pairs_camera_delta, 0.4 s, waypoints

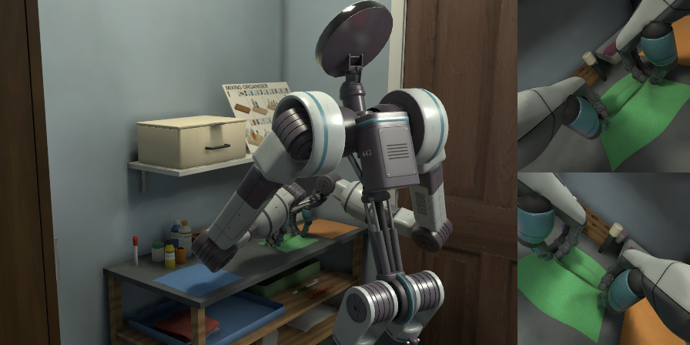R 172 251 2409, 0 98 19, -82 -11 56, 3, tips 22 49 151, 30 73 154, 6 71 153. L 71 273 2298, -1 98 19, 56 16 -81, 0, tips 22 -52 151, 30 -72 154, 6 -71 153. Base. Camera 718, 0 -98 -19

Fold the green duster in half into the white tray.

R: position x=+2 y=+2 z=+0 rotation rx=-0.2 ry=+0.0 rz=-0.5 grip=-3 thumb thumb_x=+0 thumb_y=+5 thumb_z=-1 index index_x=-1 index_y=-7 index_z=-2 middle middle_x=+0 middle_y=-2 middle_z=-1 | L: position x=+1 y=+3 z=-2 rotation rx=-0.5 ry=+0.1 rz=-0.1 thumb thumb_x=+0 thumb_y=-5 thumb_z=-2 index index_x=+0 index_y=+7 index_z=-2 middle middle_x=+0 middle_y=+2 middle_z=-1 | base forward=+0 left=+0 turn_left=+0.0
